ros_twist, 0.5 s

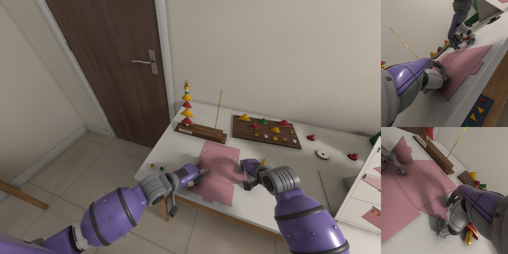R 485 -134 -5, 1 0 -100, 96 27 1, 23, tips 16 19 106, 17 71 107, 6 44 74, -10 40 66. L 432 62 -15, 30 -22 -93, -76 53 -37, 0, tips 33 -78 94, 29 -111 121, 5 -40 64, -10 -38 59. Base. Camera 155 19 565, 70 17 -69, 23 -97 0

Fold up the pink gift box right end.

right_twist: {linear: {x: -0.001, y: 0.002, z: 0.030}, angular: {x: -0.05, y: 0.20, z: -0.04}}
right_gripper: {position: 0.007}
right_thumb: {thumb_x: 0.000, thumb_y: 0.007, thumb_z: 0.000}
right_index: {index_x: 0.002, index_y: -0.009, index_z: -0.001}
right_middle: {middle_x: 0.000, middle_y: 0.000, middle_z: -0.007}
right_ring: {ring_x: 0.000, ring_y: 0.000, ring_z: -0.008}
left_twist: {linear: {x: 0.000, y: 0.000, z: 0.000}, angular: {x: 0.00, y: 0.00, z: 0.00}}
left_gripper: {position: 0.000}
left_thumb: {thumb_x: 0.000, thumb_y: 0.000, thumb_z: 0.000}
left_index: {index_x: 0.000, index_y: 0.002, index_z: 0.002}
left_middle: {middle_x: 0.000, middle_y: 0.000, middle_z: 0.000}
left_ring: {ring_x: 0.000, ring_y: 0.000, ring_z: 0.000}
cmd_vel: {linear: {x: 0.000, y: 0.000}, angular: {z: 0.000}}
